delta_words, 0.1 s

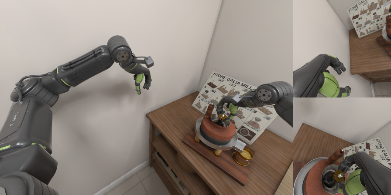R 365 401 411, 0 100 0, -13 0 99, 30, tips 15 24 124, 24 69 126, 6 69 125, -9 40 66, -22 39 59. L -18 295 477, -1 100 0, -55 -1 -84, 40, tips 15 -19 125, 24 -74 125, 6 -74 125, -10 -40 66, -22 -39 59. Base. Head 28 36. Camera 622, 0 58 81, 100 0 0

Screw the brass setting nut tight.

R right 0 cw 10 close 20t502520494i499490497m500492497r499500497l501501498 L right 0t500500500i500500500m500500500r500500500l500500500 B500500500
